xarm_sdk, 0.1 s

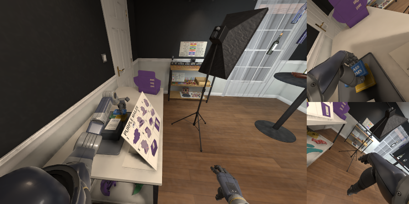R 437 -159 3, 37 7 -93, 91 20 37, 96, tips 15 -12 123, 21 106 124, 4 106 126, -12 106 122, -28 104 102. L 647 536 90, 0 0 -100, -95 -33 0, 48, tips 16 -19 124, 21 -83 126, 4 -83 126, -12 -83 122, -27 -79 109. Base. Head 23 32. Camera 116 36 604, 78 33 -53, 39 -92 0
right.set_servo_cartesian([437.2, -159.2, 3.2, 158.0, 0.2, 102.1])
right.set_gripper_position(850)
right.move_thumb(15.0, -11.9, 123.1)
right.move_index(20.7, 105.8, 124.2)
right.move_middle(3.7, 106.5, 125.8)
right.move_ring(-12.1, 106.4, 121.7)
right.move_little(-28.2, 104.4, 102.2)
left.set_servo_cartesian([647.3, 536.2, 90.2, -179.9, 0.1, -70.9])
left.set_gripper_position(428)
left.move_thumb(15.6, -19.5, 124.1)
left.move_index(20.9, -82.7, 125.7)
left.move_middle(3.9, -82.9, 125.5)
left.move_ring(-12.3, -82.6, 122.0)
left.move_little(-27.1, -78.9, 108.8)
base.move(0.0, 0.0, 0.0)
head.move(22.9, 31.6)

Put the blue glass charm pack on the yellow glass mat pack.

right.set_servo_cartesian([436.9, -158.9, 3.4, 158.0, 0.2, 102.1])
right.move_thumb(15.0, -11.3, 123.4)
right.move_middle(3.7, 106.6, 125.7)
right.move_ring(-12.1, 106.5, 121.7)
right.move_little(-28.5, 104.8, 102.3)
left.set_servo_cartesian([636.3, 547.4, 90.0, -180.0, 0.1, -69.9])
left.set_gripper_position(295)
left.move_thumb(17.7, -53.4, 113.1)
left.move_index(20.4, -62.1, 122.6)
left.move_middle(4.2, -74.6, 124.1)
left.move_ring(-12.7, -79.5, 121.4)
left.move_little(-27.2, -78.8, 108.8)
base.move(1.6, -0.6, -0.7)
